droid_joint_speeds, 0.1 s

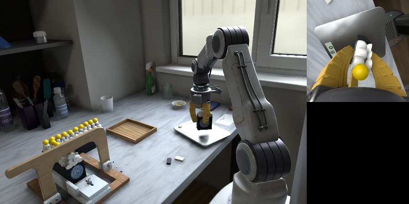R joints 40 32 93 56 -114, 397 -286 76, 0 0 -100, -96 28 0, 30. Torso joints 475. Camera -74 561 541, 62 -70 -36, -77 -64 -6

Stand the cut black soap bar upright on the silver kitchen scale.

[0.00, 0.07, 0.08, -0.15, 0.00, 0.75, 0.000]
